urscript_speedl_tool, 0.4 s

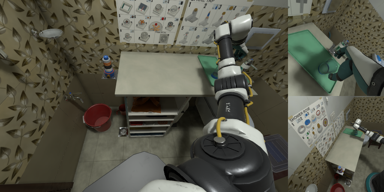R 541 344 579, 0 100 0, 97 0 23, 66, tips 15 6 125, 24 87 126, 6 87 126, -10 40 66, -21 40 59. Base. Head -34 45. Camera 474, 6 78 62, 100 -7 0

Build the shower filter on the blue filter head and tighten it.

speedl(in_tool([0.000, 0.002, 0.065, 0.00, 0.00, 0.00]), a=5)
rq_move(103)
set_thumb([0.000, 0.010, 0.000])
set_index([0.000, -0.010, 0.000])
set_middle([0.000, -0.013, 0.000])
set_ring([0.000, 0.000, 0.000])
set_little([0.000, 0.000, 0.000])
set_base([0.000, 0.000, 0.000])
set_head([0.00, 0.00])
